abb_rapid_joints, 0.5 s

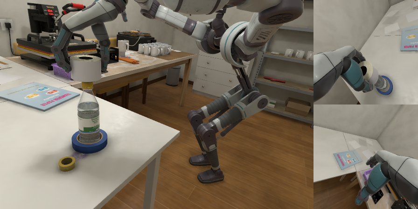R joints 143 20 -77 89 -109 95 -114, 810 67 380, 0 0 -100, 100 0 0, 119, tips 21 -14 152, 30 130 154, 6 130 155. L joints -8 122 40 73 103 -53 17, 876 605 267, 0 1 -100, -99 -17 0, 74, tips 22 -11 154, 30 -105 155, 6 -105 155. Torso joints 266. Camera 806 1179 410, -23 -88 -41, -97 20 10
T_ROB_R: MoveAbsJ [143.4,20.1,-76.9,89.0,-109.3,95.1,-114.2], vmax, fine, tool0;
T_ROB_R: g_MoveTo 119.0;
T_ROB_R: Set_thumb [21.3,-13.5,151.9];
T_ROB_R: Set_index [30.0,129.6,153.6];
T_ROB_R: Set_middle [5.7,130.2,154.5];
T_ROB_L: MoveAbsJ [-8.0,122.4,40.1,72.5,102.9,-52.7,17.5], vmax, fine, tool0;
T_ROB_L: g_MoveTo 73.7;
T_ROB_L: Set_thumb [21.7,-10.6,153.7];
T_ROB_L: Set_index [30.1,-104.8,154.6];
T_ROB_L: Set_middle [5.5,-104.5,154.7];
Set_torso [266.3];

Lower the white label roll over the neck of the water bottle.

T_ROB_L: MoveAbsJ [-9.0,121.6,39.4,73.9,101.7,-50.6,18.6], vmax, fine, tool0;
T_ROB_L: g_MoveTo 59.1;
T_ROB_L: Set_thumb [22.5,-28.8,152.5];
T_ROB_L: Set_index [29.8,-92.7,153.8];
T_ROB_L: Set_middle [5.7,-98.5,154.1];
